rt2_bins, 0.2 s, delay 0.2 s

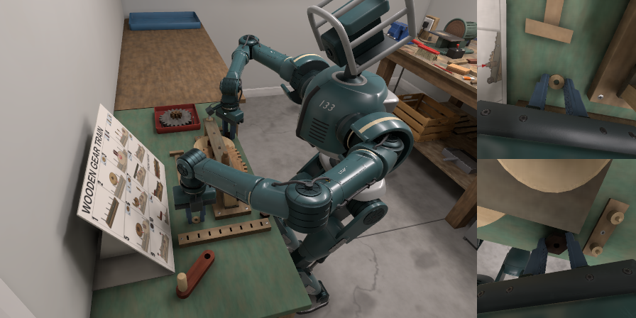R 327 -248 14, 0 0 -100, 50 -86 0, 30. L 519 148 12, 0 0 -100, -100 0 0, 25. Base. Camera 569 712 694, -22 -74 -63, -97 25 4

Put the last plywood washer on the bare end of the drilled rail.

0 128 128 128 128 128 128 213 127 128 138 128 128 128 222 128 128 128
